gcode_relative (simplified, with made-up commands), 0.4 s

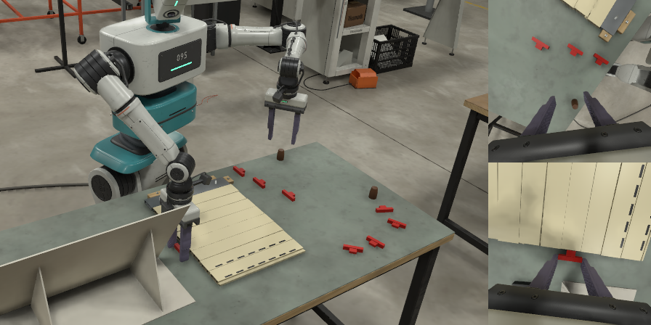R 458 -368 13, 0 0 -100, 94 -35 0, 56. L 431 189 127, -3 10 -99, -95 -32 0, 68. Base. Camera 1228 -1304 1006, -46 73 -50, 82 57 8

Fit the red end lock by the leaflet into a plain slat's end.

T1 G91 G1 X3.2 Y10.8 Z0.1 A0.0 B0.0 C0.0 S49.6
